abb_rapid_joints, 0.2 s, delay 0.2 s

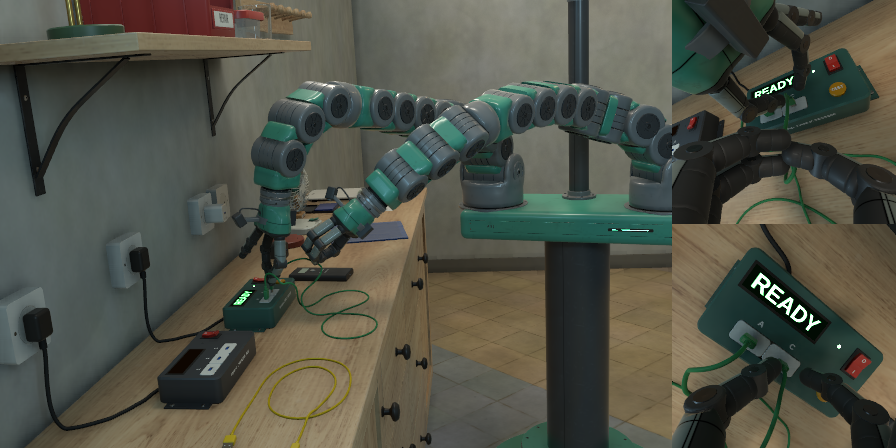R joints 14 25 1 1 -9 32 107, 816 -480 878, 5 -17 -98, -56 -82 12, 56, tips 0 -11 145, 12 103 128, -12 21 147. L joints -54 24 15 7 33 13 -3, 788 -401 907, 39 -68 -62, -88 -8 -47, 0, tips 0 7 130, 12 -3 130, -12 -2 132. Camera 1986 239 1279, -88 -42 -22, -42 91 -8
T_ROB_R: MoveAbsJ [14.3,25.3,0.7,1.0,-9.2,31.6,107.2], vmax, fine, tool0;
T_ROB_R: g_MoveTo 55.7;
T_ROB_R: Set_thumb [0.0,-10.7,145.4];
T_ROB_R: Set_index [11.5,103.5,128.4];
T_ROB_R: Set_middle [-11.5,20.8,146.5];
T_ROB_L: MoveAbsJ [-54.2,23.9,15.0,7.0,32.9,13.2,-3.2], vmax, fine, tool0;
T_ROB_L: g_MoveTo 0.0;
T_ROB_L: Set_thumb [0.0,7.3,130.0];
T_ROB_L: Set_index [11.5,-3.1,129.7];
T_ROB_L: Set_middle [-11.5,-2.2,131.7];

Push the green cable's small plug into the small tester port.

T_ROB_R: g_MoveTo 50.4;
T_ROB_R: Set_thumb [0.0,-8.7,145.4];
T_ROB_R: Set_index [11.5,103.4,128.4];
T_ROB_R: Set_middle [-11.5,13.5,147.1];
T_ROB_L: Set_thumb [0.0,4.6,128.1];
T_ROB_L: Set_index [11.5,-2.4,129.3];
T_ROB_L: Set_middle [-11.5,1.6,129.5];
